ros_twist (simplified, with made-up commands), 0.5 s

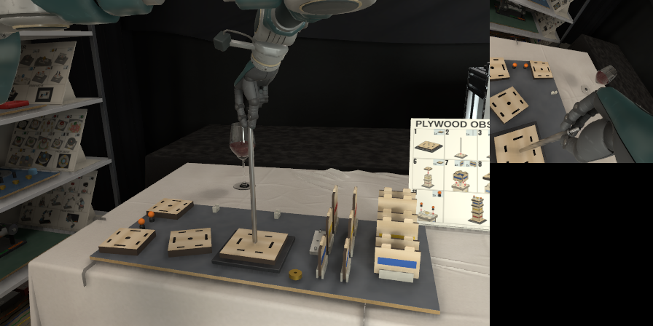R 469 -290 333, -1 0 -100, 73 68 -1, 2, tips 15 36 124, 24 53 125, 6 54 125, -10 41 57, -22 41 52. Base. Camera -344 -565 498, 90 32 -29, 32 -95 -5

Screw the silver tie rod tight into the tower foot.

twist: {linear: {x: 0.000, y: 0.001, z: -0.002}, angular: {x: -0.01, y: 0.00, z: -1.44}}
gripper: {position: 0.000}
thumb: {thumb_x: -0.002, thumb_y: 0.004, thumb_z: -0.002}
index: {index_x: 0.000, index_y: 0.000, index_z: 0.000}
middle: {middle_x: 0.000, middle_y: -0.003, middle_z: -0.001}
ring: {ring_x: 0.000, ring_y: 0.000, ring_z: 0.000}
little: {little_x: 0.000, little_y: 0.000, little_z: 0.000}
cmd_vel: {linear: {x: 0.000, y: 0.000}, angular: {z: 0.000}}
